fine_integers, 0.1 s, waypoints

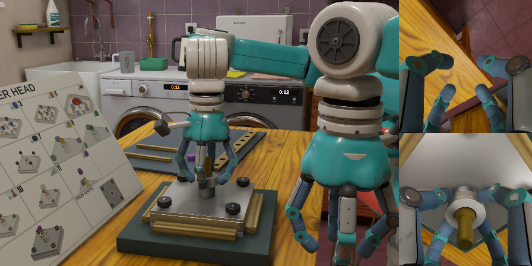R 446 -35 96, 1 0 -100, -43 -90 0, 40, tips 0 -27 122, 26 0 122, 0 27 122, -27 0 122. L 380 302 145, 1 0 -100, -91 41 -1, 38, tips 0 26 123, 26 0 123, 0 -26 123, -26 0 123. Base. Camera 606 666 383, -20 -94 -27, -98 21 -1
44634,-3481,9641,30614,-6930,122,4032,0,-2695,12170,2631,0,12218,0,2677,12188,-2685,0,12174,38005,30241,14456,-17099,26289,-46,3805,0,2591,12312,2610,0,12283,0,-2554,12278,-2565,0,12290,0,0,0

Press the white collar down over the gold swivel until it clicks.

44641,-3459,9662,30604,-7004,58,5227,0,-3249,12270,3333,0,12314,0,3280,12284,-3288,0,12270,38036,30182,14465,-17067,26319,-58,3889,0,2610,12290,2634,0,12286,0,-2544,12250,-2544,0,12213,0,-1,-1
